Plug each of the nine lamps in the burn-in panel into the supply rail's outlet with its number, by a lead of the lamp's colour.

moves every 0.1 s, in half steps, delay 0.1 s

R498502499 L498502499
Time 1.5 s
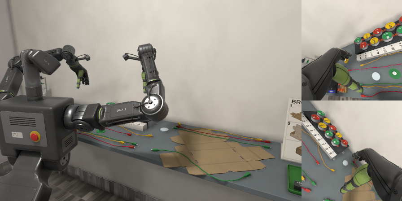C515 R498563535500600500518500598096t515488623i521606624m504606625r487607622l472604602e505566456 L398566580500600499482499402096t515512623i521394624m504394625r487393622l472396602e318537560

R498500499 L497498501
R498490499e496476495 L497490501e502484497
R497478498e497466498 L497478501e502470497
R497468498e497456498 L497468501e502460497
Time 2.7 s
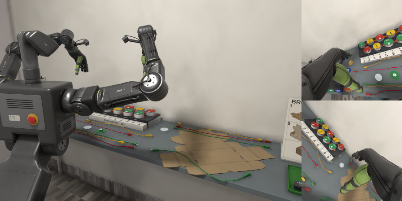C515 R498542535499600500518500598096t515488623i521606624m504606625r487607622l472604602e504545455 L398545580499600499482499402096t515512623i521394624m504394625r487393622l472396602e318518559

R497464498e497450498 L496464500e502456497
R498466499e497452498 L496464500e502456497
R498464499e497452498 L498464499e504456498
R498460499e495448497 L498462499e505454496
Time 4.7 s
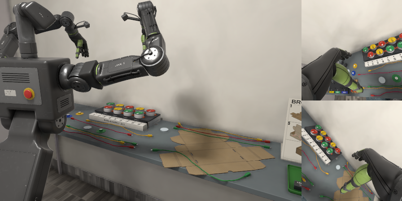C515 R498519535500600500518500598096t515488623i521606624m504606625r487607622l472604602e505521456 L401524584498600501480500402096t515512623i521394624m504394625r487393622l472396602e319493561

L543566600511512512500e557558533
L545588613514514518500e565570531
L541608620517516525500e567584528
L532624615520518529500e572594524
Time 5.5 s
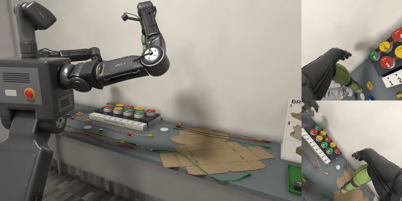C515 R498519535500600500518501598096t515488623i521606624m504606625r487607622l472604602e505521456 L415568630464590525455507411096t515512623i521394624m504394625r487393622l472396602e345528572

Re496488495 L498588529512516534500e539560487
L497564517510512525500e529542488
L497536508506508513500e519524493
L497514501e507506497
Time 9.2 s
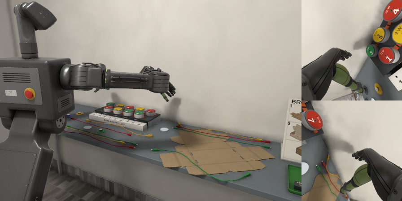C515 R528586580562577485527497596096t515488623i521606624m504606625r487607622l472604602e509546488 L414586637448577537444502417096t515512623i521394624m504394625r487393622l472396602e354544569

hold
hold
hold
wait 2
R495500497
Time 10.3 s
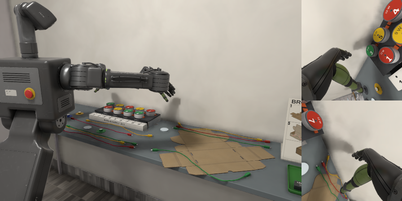C515 R528586580562577486527497596096t515488623i521606624m504606625r487607622l472604602e509546488 L414586637448577537444502417096t515512623i521394624m504394625r487393622l472396602e354545569

B499490496
B498485495
B498479493
B497474491
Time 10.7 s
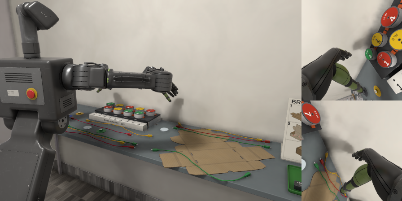C515 R534586577562577485528497596096t515488623i521606624m504606625r487607622l472604602e513546486 L421586635448577537443502418096t515512623i521394624m504394625r487393622l472396602e359545568

B496470489
B495466487
B495461486
B495457485
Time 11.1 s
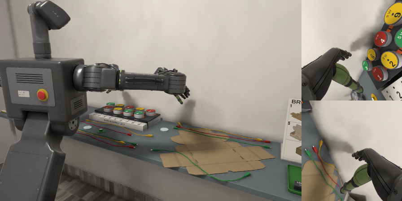C515 R551586567561577482531497595096t515488623i521606624m504606625r487607622l472604602e526546477 L440586629450577539440502420096t515512623i521394624m504394625r487393622l472396602e375545565

B494454483
B494451482
B493448481
B493446480
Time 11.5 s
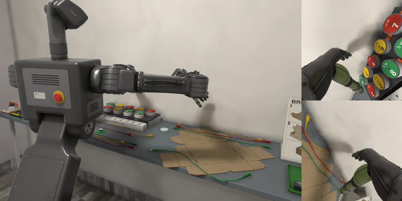C515 R576586551560577479536497593096t515488623i521606624m504606625r487607622l472604602e545546463 L468586618452577542436502423096t515512623i521394624m504394625r487393622l472396602e399545558

B493445480
B493444480
B492443479
B492443479
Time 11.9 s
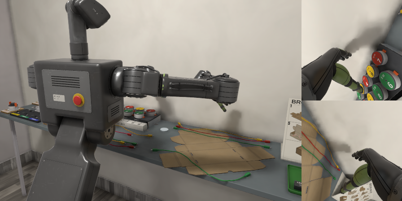C515 R604586530559577476542497591096t515488623i521606624m504606625r487607622l472604602e567546445 L501586604454577544431502427096t515512623i521394624m504394625r487393622l472396602e427544549

B492443479
B493444479
B493445480
B493447481
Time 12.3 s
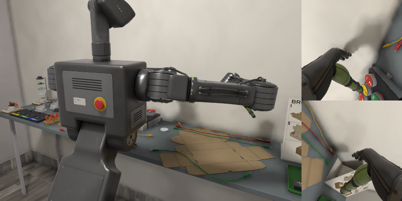C515 R631586507557577472548497588096t515488623i521606624m504606625r487607622l472604602e589546424 L533585588457577547427502432096t515512623i521394624m504394625r487393622l472396602e456544537

B493449482
B494452483
B494455484
B494459485
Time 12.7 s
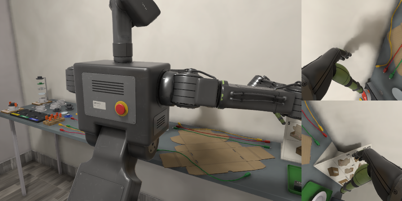C515 R653586486555577469552497585096t515488623i521606624m504606625r487607622l472604602e608546405 L560586572460577550423502436096t515512623i521394624m504394625r487393622l472396602e481545525

B495463486
B496467488
B497472490
B497477491
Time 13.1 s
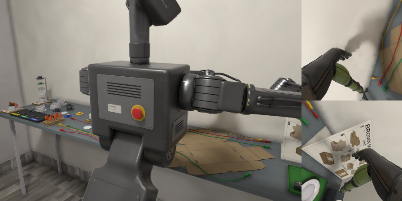C515 R669586469554577467556497583096t515488623i521606624m504606625r487607622l472604602e620546390 L579585559462577551421502439096t515512623i521394624m504394625r487393622l472396602e499545516

B498482493
B499486495
B499492497
hold
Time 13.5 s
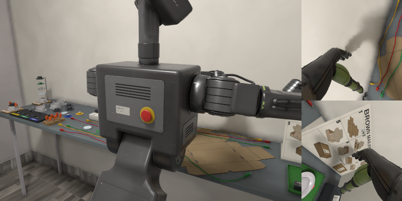C515 R676586461553577466558497582096t515488623i521606624m504606625r487607622l472604602e627546382 L588586553463577552419502441096t515512623i521394624m504394625r487393622l472396602e508545510

hold
hold
hold
hold
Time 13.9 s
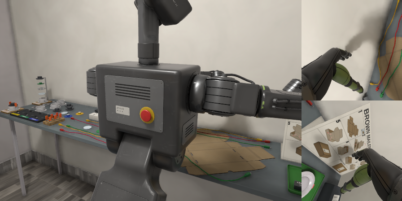C515 R675585462554577465558497582096t515488623i521606624m504606625r487607622l472604602e627546381 L587586553463577552419502441096t515512623i521394624m504394625r487393622l472396602e508545510

hold
hold
hold
hold
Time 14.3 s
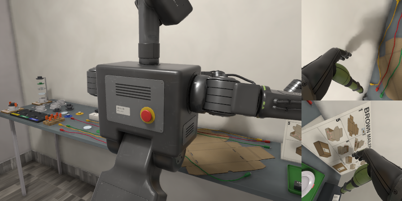C515 R676586461553577465558497582096t515488623i521606624m504606625r487607622l472604602e627546381 L588586553463577552419502441096t515512623i521394624m504394625r487393622l472396602e509545509

hold
hold
Li499500500m500509500r500502501
Li497500500m500530494r500525500l501510505
Li495500500m501553474r501555484l504540505
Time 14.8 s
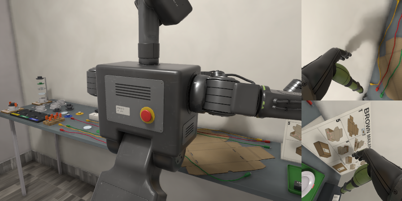C515 R676586461553577465558497582096t515488623i521606624m504606625r487607622l472604602e627546381 L588586553463577552419502441096t515512623i521394624m504395625r487393622l472396602e509545510

Li495500500m502552453r502561458l507563484
Lm502532456r502540445l506553458
Lr501514460l503526456
Ll501504471
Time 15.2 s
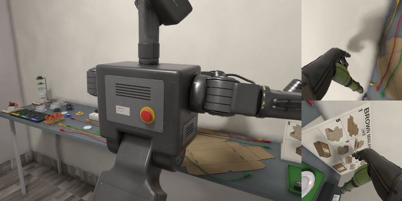C515 R676586461553577465558497582096t515488623i521606624m504606625r487607622l472604602e627546381 L588586553463577552419502441072t515512623i516395624m506455583r489459584l478457590e509545510

Lr501500496
hold
Ri499500500m500495500r500499500 Ll500500498
Ri497500500m500471496r500482501l500495503
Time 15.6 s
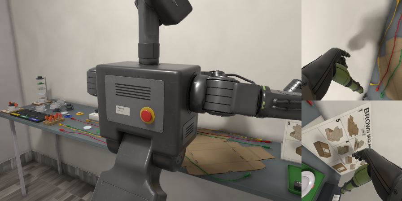C515 R676586461553577465558497582096t515488623i521606624m504606625r487607622l472604602e627546381 L588586553463577552419502441072t515512623i515395624m506457575r490460567l479461561e509545510

Ri495500500m501446477r501452490l503467506
Ri495500500m502446460r502437461l507440489
Rm502467454r502454449l507441461
Rm501488470r502480458l502468454
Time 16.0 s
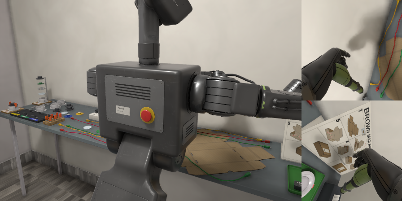C515 R676586461553577465558497582077t515488623i517605624m505555605r488560611l476571608e627546381 L588586553463577552419502441072t515512623i515395624m506457575r490460567l478461560e509545510

Rm500499488r501497482l501493468
Rm500499496l501501490
Rr500500495l501500495
hold
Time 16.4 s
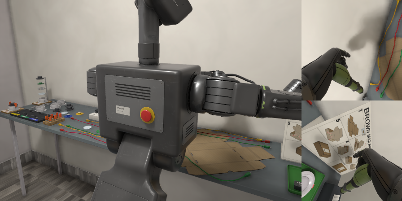C515 R676586461553577465558497582072t515488623i515605624m506544576r490540570l478539562e627546381 L588586553463577552419502441072t515512623i515395624m506457575r490460567l478461560e509545510

Rr500500498l500500498
Rr500500499
hold
R489492503t500511502i500483502 L491506504t500489502i500517502
R476476511498496499500 L481512512502496501500
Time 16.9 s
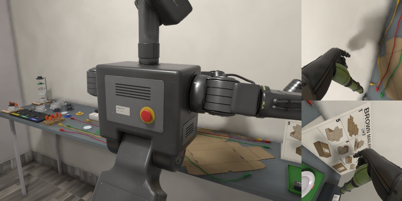C515 R676586461553577465558497582071t515488623i515605624m506543574r490540567l479539560e627546381 L588586553463577552419502441072t515512623i515395624m506457575r490460567l478461560e509545510

R462464530499492497500t500512501i500485501 L467522522502494501500t500488501i500515501
R448460553498488496500t500510500i500490500 L455532531502492501500t500490500i500511500
R448476571498486496500t500509500i500489500 L448538538503490502500t500491500i500511500
R457504587498486496500t500510500i500489500 L448540538502490504500t500490500i500511500
